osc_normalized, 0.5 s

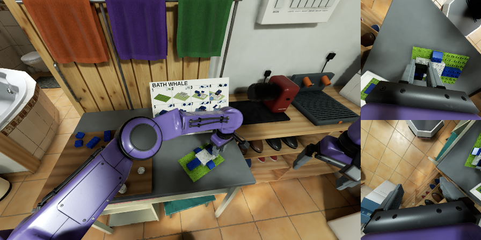R 351 -376 237, 0 0 -100, 50 86 0, 94. L 519 -141 73, 0 0 -100, -63 78 0, 30. Base. Camera 132 6 640, 71 5 -70, 7 -100 0

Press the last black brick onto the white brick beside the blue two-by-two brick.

[0.000, 0.000, 0.000, 0.000, 0.000, 0.000, -1.00, 0.001, 0.007, -0.073, 0.000, 0.000, 0.000, 1.00, 0.000, 0.000, 0.000]
